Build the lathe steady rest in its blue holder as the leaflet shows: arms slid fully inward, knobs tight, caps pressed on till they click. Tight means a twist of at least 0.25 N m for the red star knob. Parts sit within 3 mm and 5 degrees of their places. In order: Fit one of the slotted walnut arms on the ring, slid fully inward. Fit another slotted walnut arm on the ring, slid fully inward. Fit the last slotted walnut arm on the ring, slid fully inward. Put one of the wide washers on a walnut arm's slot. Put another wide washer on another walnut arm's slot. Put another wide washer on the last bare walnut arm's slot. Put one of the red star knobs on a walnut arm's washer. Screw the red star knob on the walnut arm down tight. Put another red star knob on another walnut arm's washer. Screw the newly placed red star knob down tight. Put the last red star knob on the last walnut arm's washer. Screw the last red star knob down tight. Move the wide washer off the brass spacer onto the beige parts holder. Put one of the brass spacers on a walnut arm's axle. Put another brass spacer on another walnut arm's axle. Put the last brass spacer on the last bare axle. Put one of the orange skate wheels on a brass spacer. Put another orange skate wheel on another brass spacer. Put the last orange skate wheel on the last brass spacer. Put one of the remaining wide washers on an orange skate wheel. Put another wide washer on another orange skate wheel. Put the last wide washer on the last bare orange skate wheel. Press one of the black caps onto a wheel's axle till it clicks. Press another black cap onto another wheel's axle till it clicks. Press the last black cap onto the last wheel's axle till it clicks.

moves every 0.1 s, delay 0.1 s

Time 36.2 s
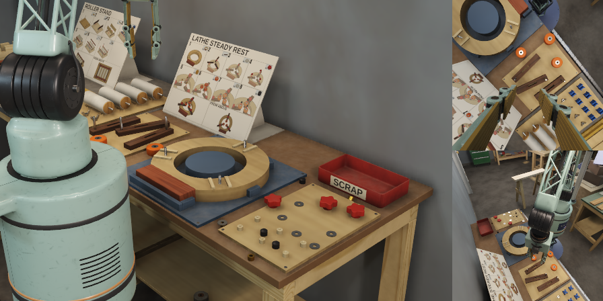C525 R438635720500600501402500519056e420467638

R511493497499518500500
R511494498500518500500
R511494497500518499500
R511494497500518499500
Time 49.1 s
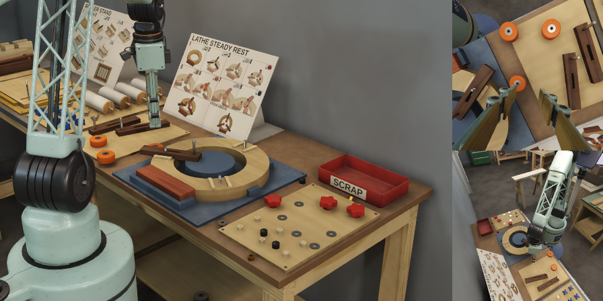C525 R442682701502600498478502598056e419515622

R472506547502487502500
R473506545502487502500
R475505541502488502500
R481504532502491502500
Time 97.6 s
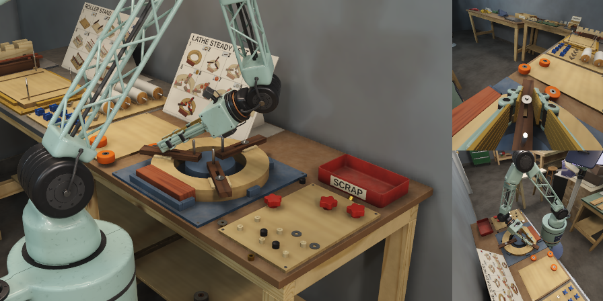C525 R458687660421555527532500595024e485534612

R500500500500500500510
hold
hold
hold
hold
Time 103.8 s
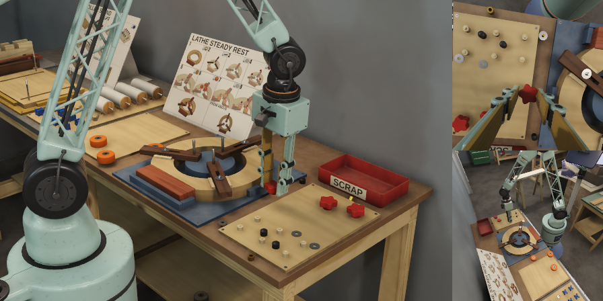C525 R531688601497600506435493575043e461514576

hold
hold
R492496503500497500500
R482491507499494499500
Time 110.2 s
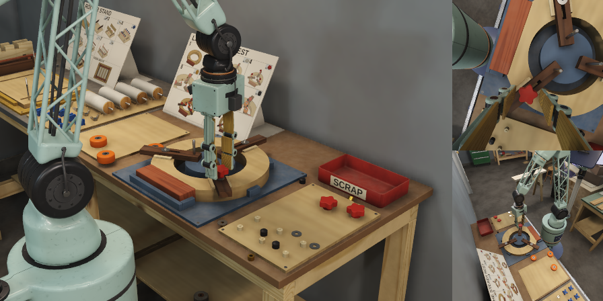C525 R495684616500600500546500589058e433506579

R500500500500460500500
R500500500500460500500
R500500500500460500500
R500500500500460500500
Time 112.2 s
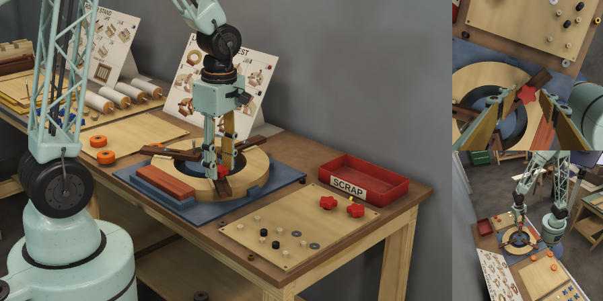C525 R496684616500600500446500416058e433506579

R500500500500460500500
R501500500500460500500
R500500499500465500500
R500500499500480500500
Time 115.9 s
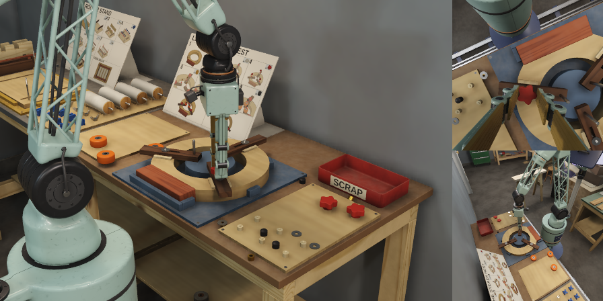C525 R495684616500600500490500600043e434506579

R501500500500540500500
R501500500500540500500
R501500500500540500500
R501500500500541500500
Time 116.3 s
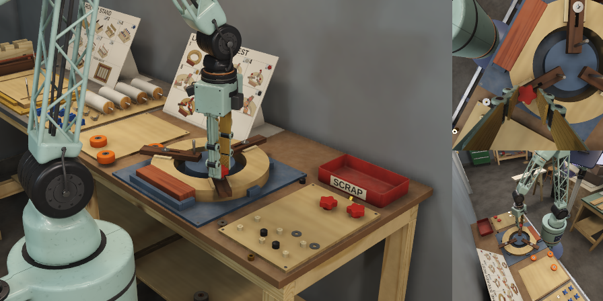C525 R496684616500600500550500586043e434506580

R501500500500541500500
R501500499500540500500
R501500499500540500500
R501500499500540500500
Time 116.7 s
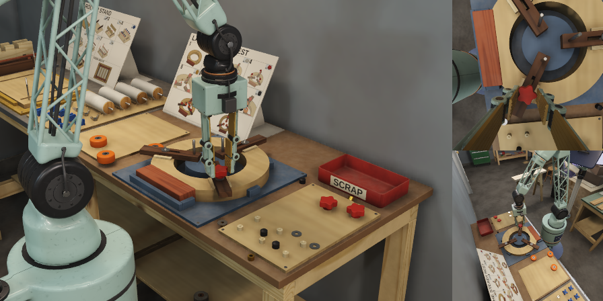C525 R496684616500600500591500541043e434506579

R501500499500540500500
R500500499500541500500
R500500499500541500500
R500500499500540500500
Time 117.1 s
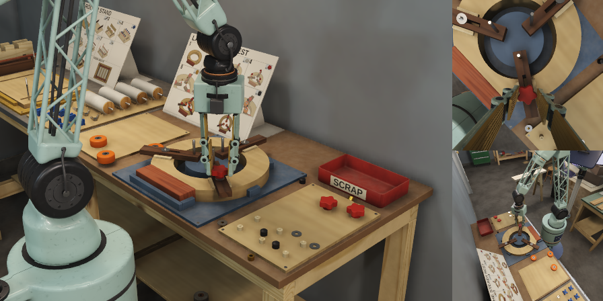C525 R496684616500600500596500472043e434506579

R500500499500540500500
R500500499500533500515
R500500499500517500500
hold
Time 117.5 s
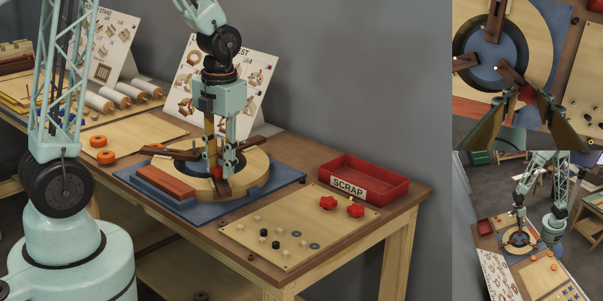C525 R496684616500600500569500427046e434506579

R500500500
R500500501500491500500
R500500500500475500500
R500500500500463500500
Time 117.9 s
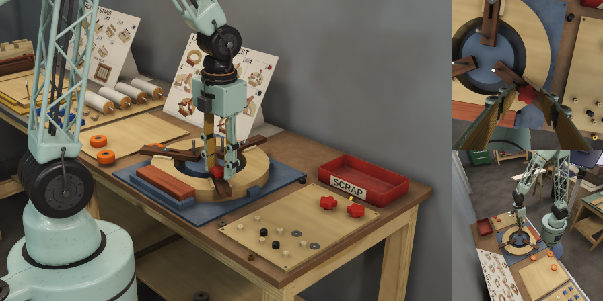C525 R496684616500600500572500430058e434506579

R500500500500460500500
R500500500500460500500
R500500500500460500500
R500500500500460500500
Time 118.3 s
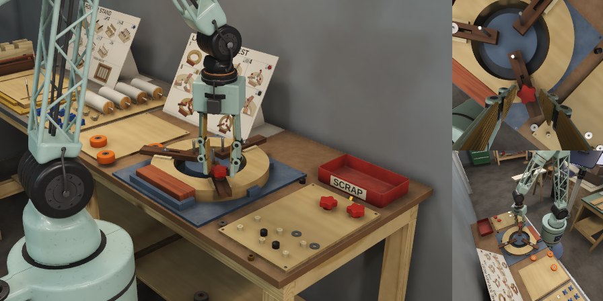C525 R496684616500600500598500482058e434506579

R500500500500459500500
R500500500500460500500
R500500501500460500500
R499500501500460500500
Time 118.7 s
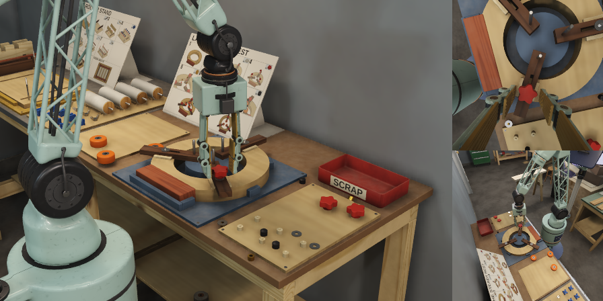C525 R496684616500600500591500542058e434506579

R499500500500460500500
R500500500500460500500
R500500500500459500500
R500500500500460500500
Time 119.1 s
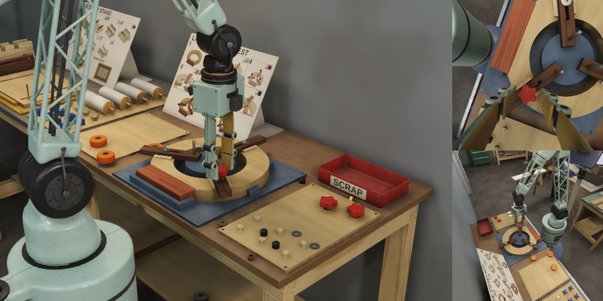C525 R496684616500600500542500591058e434506579

R500500500500460500500
R500500500500460500500
R500500500500460500500
R500500500500460500500
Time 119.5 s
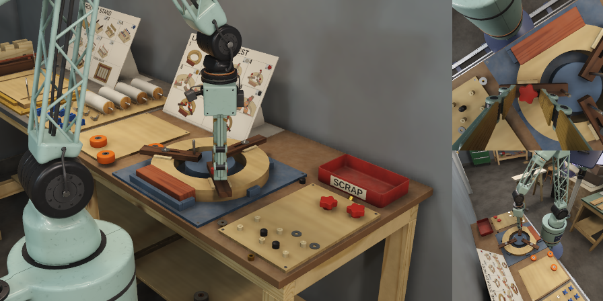C525 R496684616500600500489500599058e434506579

R500500501500460500500
R500500500500460500500
R500500500500460500500
R500500500500460500500
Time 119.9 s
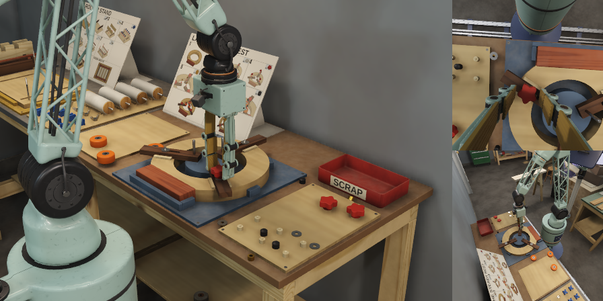C525 R496684616500600500433500574058e434506579

R500500500500460500500
R500500500500460500500
R500500500500460500500
R499500501500460500500
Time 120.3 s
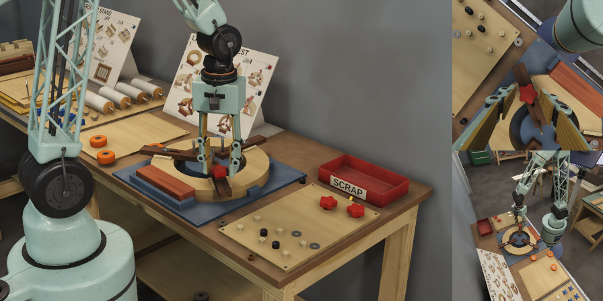C525 R496684616500600500401500514058e434506580

R499500501500460500500
R500500500500460500500
R500500500500459500500
R500500500501460500500
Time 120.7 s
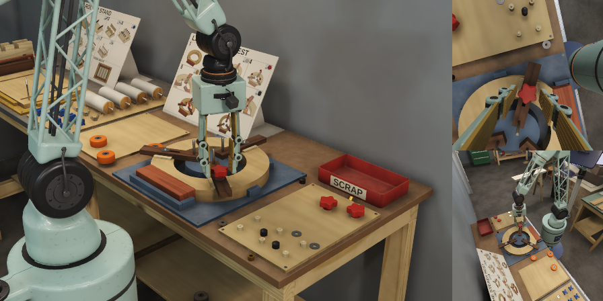C525 R496684616500600500411500454058e434506580

R500500500501460500500
R500500500500460500500
R500500500500459500500
R500500500500460500500
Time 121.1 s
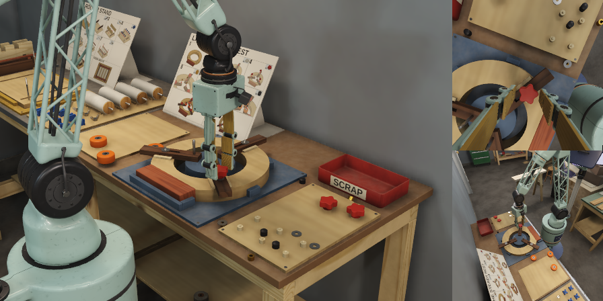C525 R496684616500600500448500414058e434506579

R500500500500460500500
R500500501500463500500
R500500500500477500500
hold
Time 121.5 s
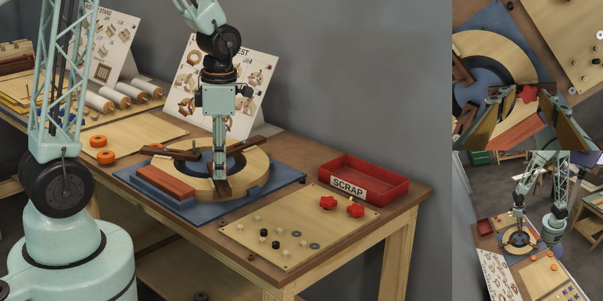C525 R496684616500600500506500400058e434506580

hold
hold
R500500500500500500475
hold
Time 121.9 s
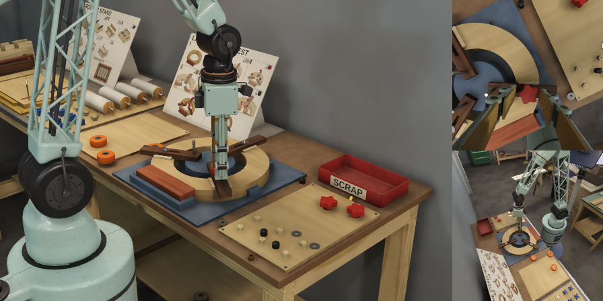C525 R495684616500600500513500401058e434506580

hold
hold
hold
hold
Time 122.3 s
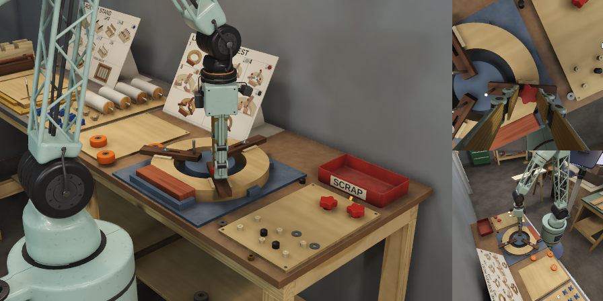C525 R495684616500600500513500401043e434506580

R500500500500509500500
R501500500500526500500
R501500500500537500500
R501500500500540500500
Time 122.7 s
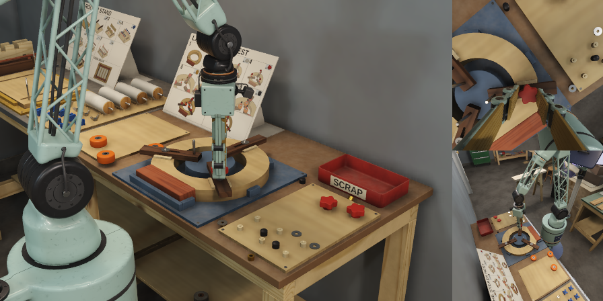C525 R496684616500600500487500401043e434506580

R501500500500540499500
R501500500500541500500
R501500500500540500500
R501500499500540500500
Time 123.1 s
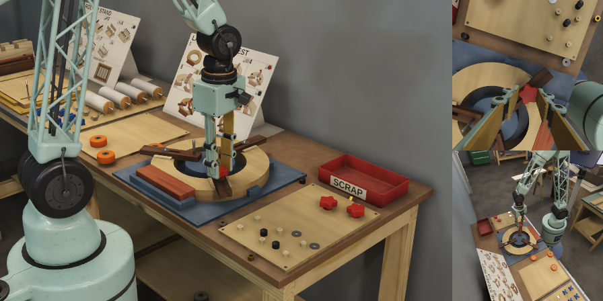C525 R496685616500600500426500432043e434506579

R501500499500541500500
R501500499500541500500
R500500499499540500500
R500500499499540500500
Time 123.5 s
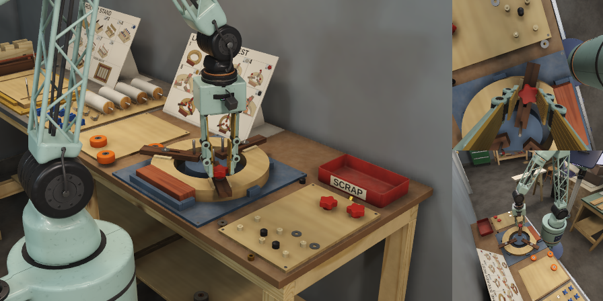C525 R496685616500600500401500488043e434506579

R500500499500540500500
R500500499500540500500
R500500499500540500500
R500500499500540500500
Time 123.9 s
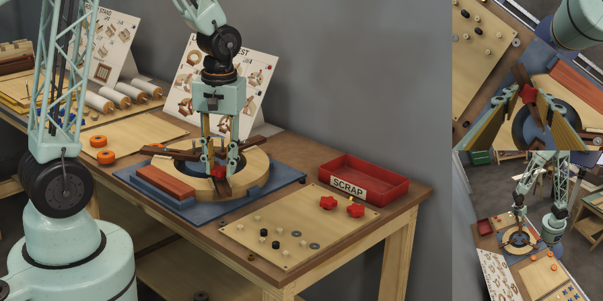C525 R496685616500600500409500541043e434506579

R500500499499540500500
R500500499500540500500
R499500499500540500500
R499500499499541500500
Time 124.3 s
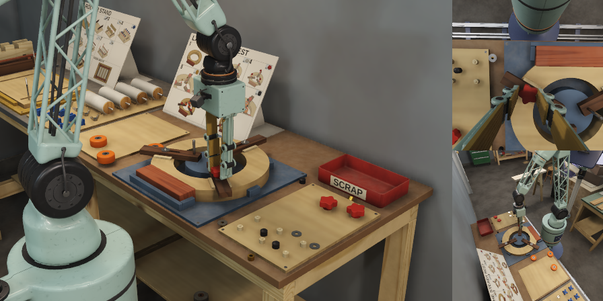C525 R496685615500600500457500590043e434506579

R499500499500540501500
R499500499500540500500
R499500500499540500500
R499500500500540501500
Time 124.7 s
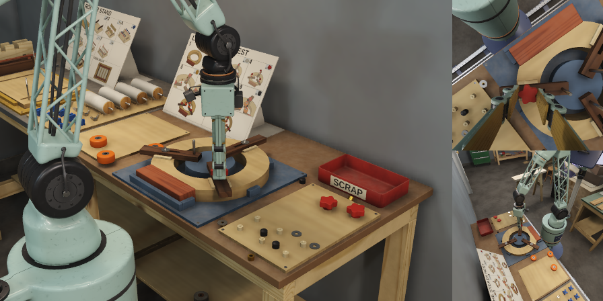C525 R495685615501600500510500600043e433506579

R499500500500540501500
R499500500500540500500
R499500500500540500500
R499500500500540501500
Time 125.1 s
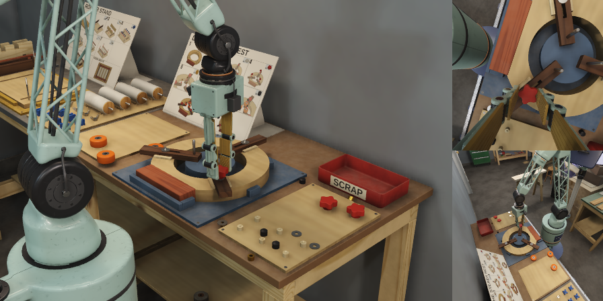C525 R495685615500600500571500570043e433506579

R500500501500541500500
R500500501500541500500
R500500501501540500500
R500500501501540500500
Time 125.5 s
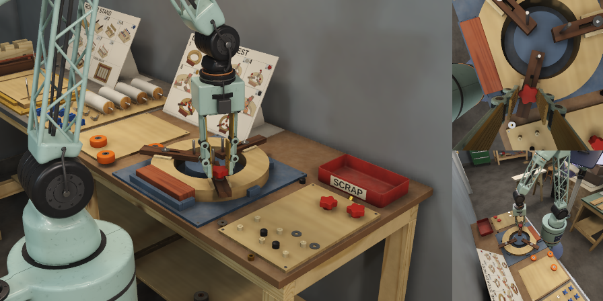C525 R495685616500600500599500515043e433506579

R500500501500540500500
R500500501500540500500
R501500501501540500500
R501500501501540500500
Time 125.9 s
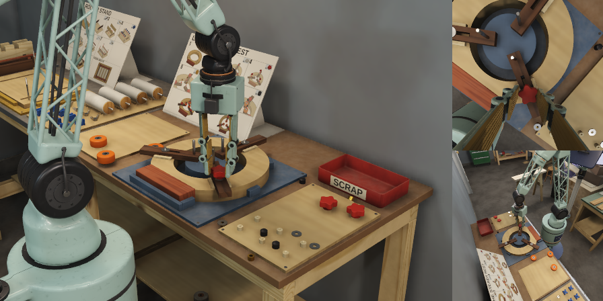C525 R495685616500600500589500455043e434506580

R501500501500536500515
R501500501500522500500
hold
hold
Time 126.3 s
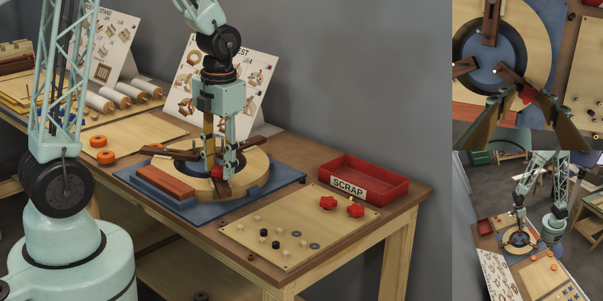C525 R495685616500600499568500427058e434506580

R499500500501495500500
R499500500501480500500
R500500500500466500500
R501500500500460500500
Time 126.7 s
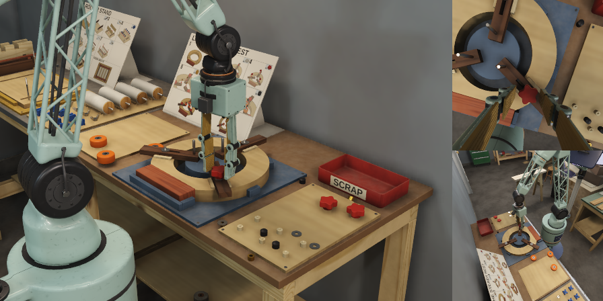C525 R495685616500600500582500442058e434506579

R500500500500459500500
R500500499500460500500
R500500500500460500500
R500500500500460500500
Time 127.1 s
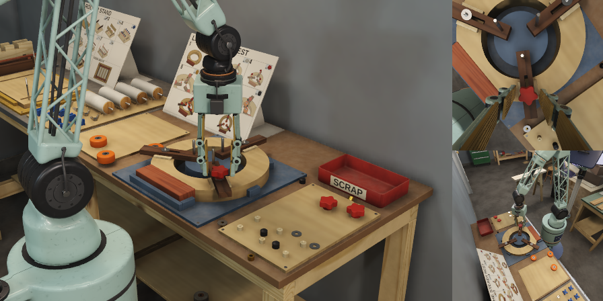C525 R495685616500600500600500501058e434506580

R500500500500459500500
R500500499500460500500
R500500500500460500500
R500500500500460500500
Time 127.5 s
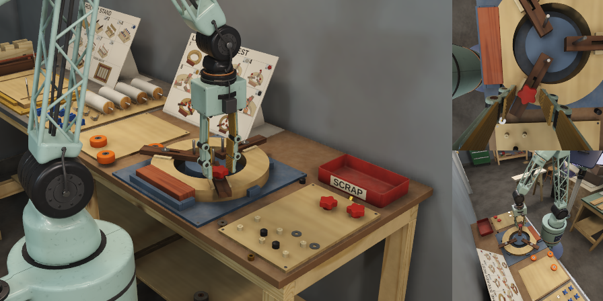C525 R495685616500600500581500559058e434506579

R500500500500460500500
R500500500500460500500
R500500500500459500500
R500500499500459500500
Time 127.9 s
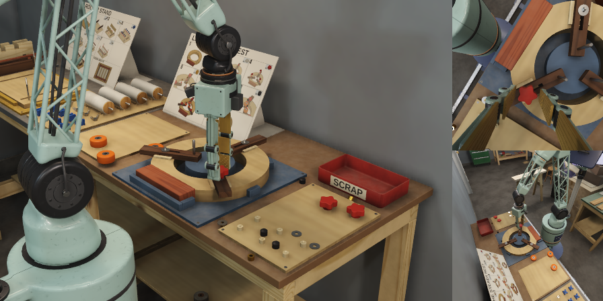C525 R495685616500600500523500597058e434506580

R500500499500460500500
R500500500500460500500
R501500500500460500500
R501500500500460500500
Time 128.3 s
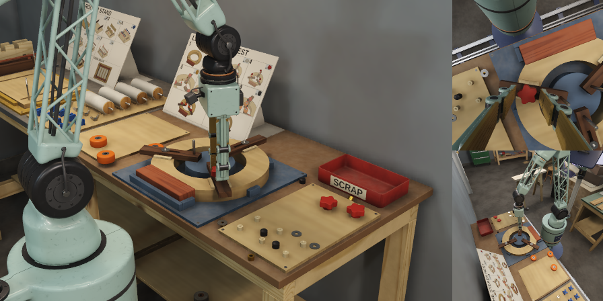C525 R495685616500600500469500595058e434506579

R500500500500460500500
R500500500500459500500
R500500500500460500500
R500500500500460500500
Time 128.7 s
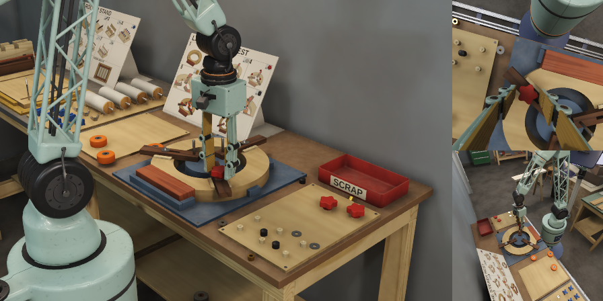C525 R496685616500600500419500559058e434506579

R500500499500460500500
R500500499500460500500
R500500500500460500500
R500500500500460499500
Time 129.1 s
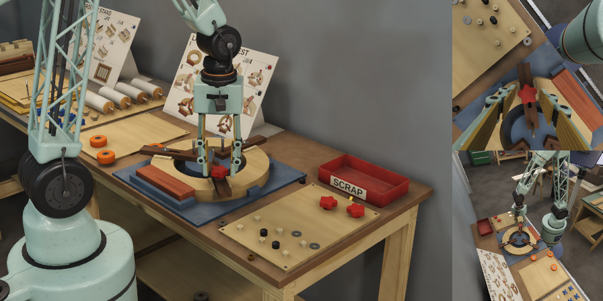C525 R495685616500600500400500501058e434506579

R500500500500461500500
R500500500500461500500
R501500500500460500500
R500500499500460500500
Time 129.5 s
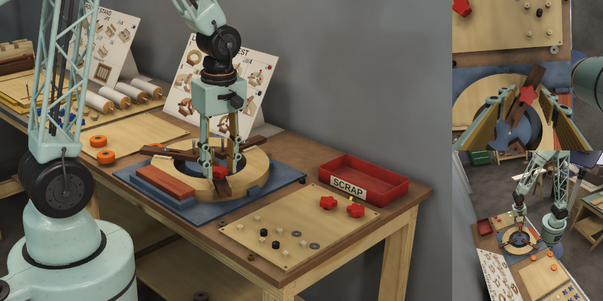C525 R496685616500600500417500444058e434506579

R500500500500460500500
R500500500500460500500
R500500500500459500500
R500500500500460500500
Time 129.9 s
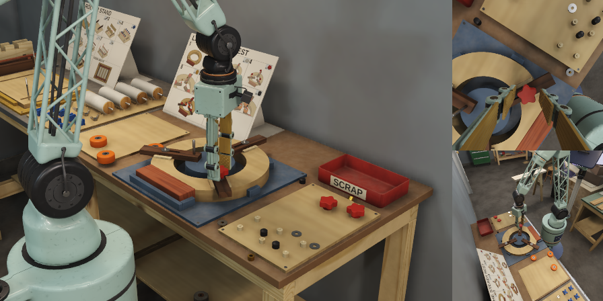C525 R496685615500600500466500406058e434506579

R500500500500460500500
R500500499500471500500
R500500500500487500500
hold
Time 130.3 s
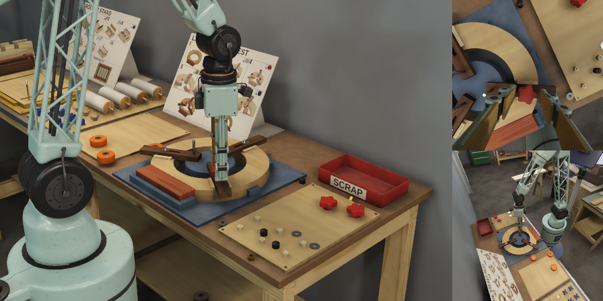C525 R496685615500600500516500401058e434506579

hold
R500500500500501500475
hold
hold
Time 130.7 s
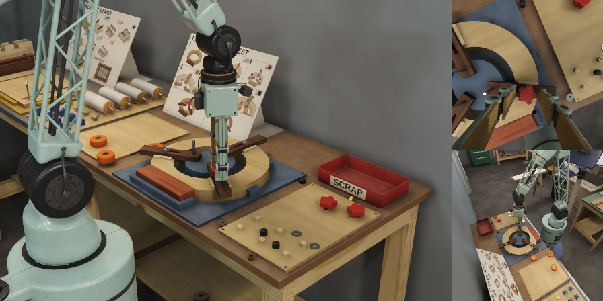C525 R496685615500600500515500401058e434506579

hold
hold
hold
hold
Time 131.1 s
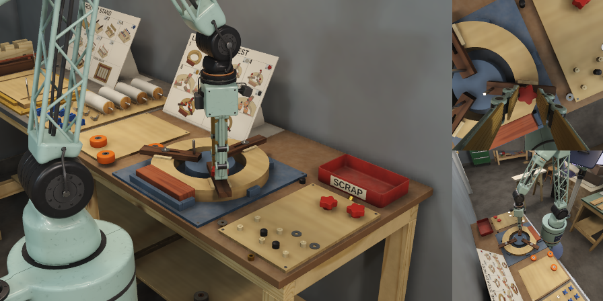C525 R496685615500600500515500401044e434506579

R500500500500511500500
R500500500500528500500
R500500500500538500500
R500500500500539500500
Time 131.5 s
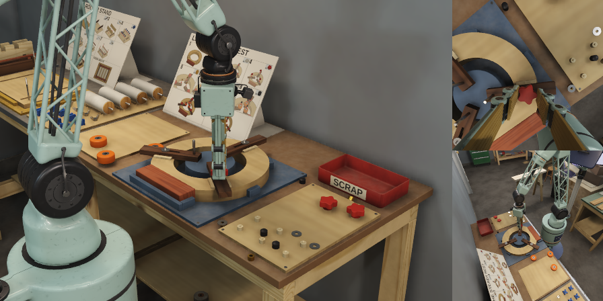C525 R495685615500600500487500401044e434506579

R499500500500539500500
R499500500500539500500
R499500500500539500500
R499500500500539500500
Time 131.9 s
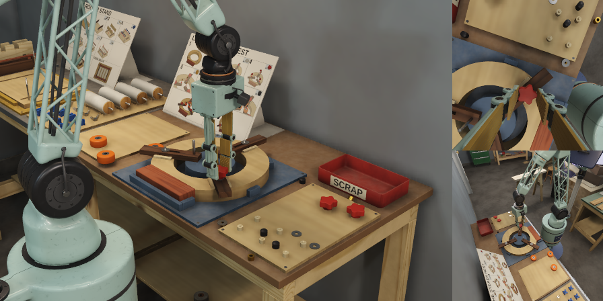C525 R495685615500600500428500431044e434506579

R499500500500539500500
R499500500500539500500
R499500500500539500500
R499500500500539500500
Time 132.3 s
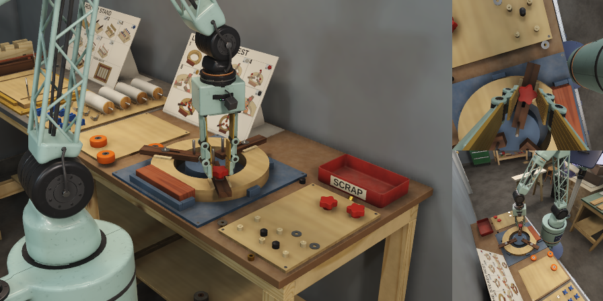C525 R495685616500600500401500484044e434506579

R499500500500539500500
R500500500500539500500
R500500501500539500500
R500500501500539499500
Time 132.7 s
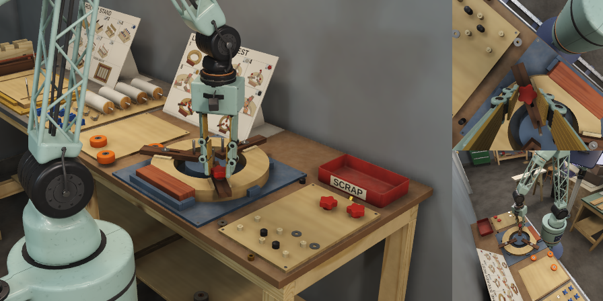C525 R495685616500600500410500543044e434506580

R500500501500539499500
R500500501500540500500
R500500501500541500500
R500500501500540500500
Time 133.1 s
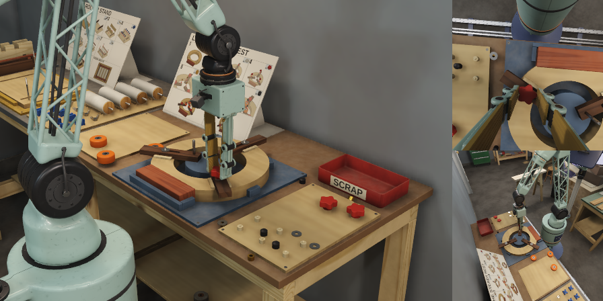C525 R495685616500600500451500587044e434506580

R500500501500540500500
R500500501500541500500
R500500501500541500500
R501500501500540500500
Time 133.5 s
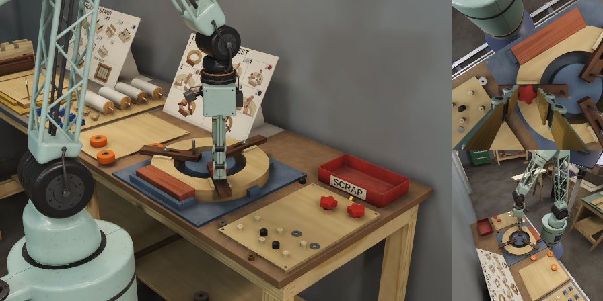C525 R495685616500600500511500599044e434506580

R501500500500540500500
R501500500500541500500
R501500500500541500500
R501500500500540500500
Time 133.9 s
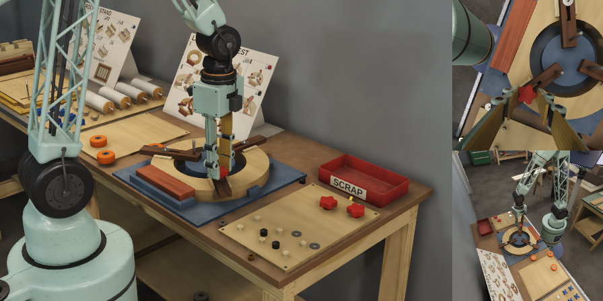C525 R496685616500600500567500574044e434506580

R501500500500540500500
R501500500500541500500
R501500500500541500500
R501500500500540500500
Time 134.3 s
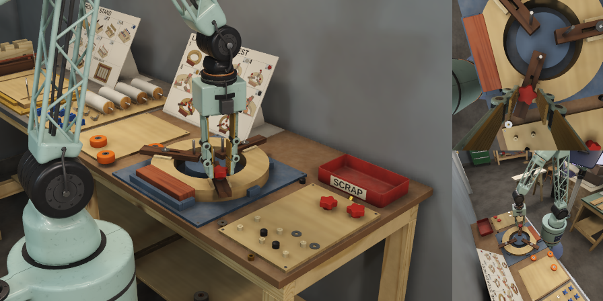C525 R496685616500600500598500521044e434506580

R501500500500540500500
R501500500500541500500
R501500500500541500500
R500500500500540500500
